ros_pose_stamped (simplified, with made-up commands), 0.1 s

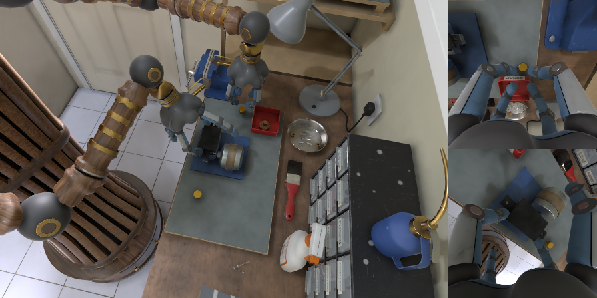R 430 387 136, 43 18 -88, 38 -93 0, 82, tips 0 -51 179, 115 0 177, 0 51 179, -115 0 177. L 455 605 133, 0 0 -100, -92 40 0, 40, tips 0 30 179, 30 0 179, 0 -30 179, -30 0 179. Camera 722 25 876, -24 43 -87, 83 55 4
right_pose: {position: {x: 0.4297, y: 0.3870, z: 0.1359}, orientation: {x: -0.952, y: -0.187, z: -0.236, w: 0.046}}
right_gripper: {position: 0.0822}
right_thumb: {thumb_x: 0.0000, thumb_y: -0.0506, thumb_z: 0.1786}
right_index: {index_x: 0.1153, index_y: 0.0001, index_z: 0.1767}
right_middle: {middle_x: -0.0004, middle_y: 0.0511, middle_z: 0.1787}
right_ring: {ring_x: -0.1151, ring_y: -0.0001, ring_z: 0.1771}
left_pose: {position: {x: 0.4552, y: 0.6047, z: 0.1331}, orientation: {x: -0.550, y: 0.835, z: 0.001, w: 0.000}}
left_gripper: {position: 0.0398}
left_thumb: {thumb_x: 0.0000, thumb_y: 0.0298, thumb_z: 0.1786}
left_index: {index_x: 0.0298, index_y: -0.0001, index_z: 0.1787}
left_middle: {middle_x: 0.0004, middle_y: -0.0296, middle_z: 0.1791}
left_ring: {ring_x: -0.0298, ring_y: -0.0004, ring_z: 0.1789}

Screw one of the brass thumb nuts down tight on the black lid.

right_pose: {position: {x: 0.4293, y: 0.3871, z: 0.1343}, orientation: {x: -0.952, y: -0.187, z: -0.237, w: 0.048}}
right_gripper: {position: 0.0672}
right_thumb: {thumb_x: 0.0000, thumb_y: -0.0373, thumb_z: 0.1748}
right_index: {index_x: 0.1154, index_y: 0.0001, index_z: 0.1766}
right_middle: {middle_x: -0.0009, middle_y: 0.0322, middle_z: 0.1726}
right_ring: {ring_x: -0.1150, ring_y: -0.0001, ring_z: 0.1771}
left_pose: {position: {x: 0.4552, y: 0.6047, z: 0.1332}, orientation: {x: -0.550, y: 0.835, z: 0.001, w: 0.000}}
left_gripper: {position: 0.0399}
left_thumb: {thumb_x: 0.0000, thumb_y: 0.0300, thumb_z: 0.1787}
left_index: {index_x: 0.0296, index_y: -0.0001, index_z: 0.1793}
left_middle: {middle_x: 0.0004, middle_y: -0.0296, middle_z: 0.1792}
left_ring: {ring_x: -0.0298, ring_y: -0.0004, ring_z: 0.1790}
